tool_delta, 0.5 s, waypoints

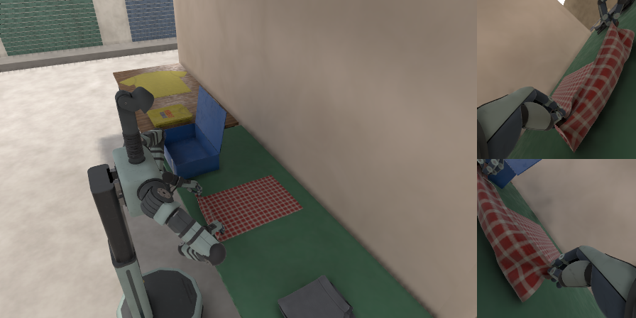R -79 1243 1058, 31 90 32, 63 -44 64, 0, tips 17 46 101, 21 51 107, 4 41 103, -10 39 102. L -215 1243 1329, 44 90 0, -90 44 -1, 0, tips 10 -45 101, 17 -45 105, 2 -48 106, -11 -41 102. Base. Camera 1330, 1 59 80, 100 -2 0

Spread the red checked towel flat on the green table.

R516454515497501498500t499517489i495477490m500496498r500500500 L513547515503500500500t506483490i500516492m502509495r500500500
